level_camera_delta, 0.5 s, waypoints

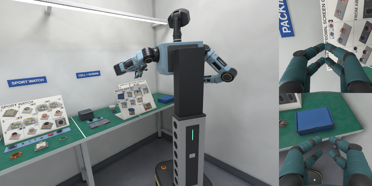R 448 356 1417, -31 65 69, 91 1 40, 14, tips 19 -15 131, 19 15 131, -19 15 131, -19 -15 131. L -37 150 1521, -33 55 77, 23 83 -50, 0, tips 19 5 130, 19 -7 131, -19 -6 130, -19 6 130. Base. Camera 506, -2 23 97, 100 8 0

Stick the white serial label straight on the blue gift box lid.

R500500499500500500500t500501500i500500500m500500500r500500500 L500499499500500500500t500494498i500512494m500511495r500491496 B507412389
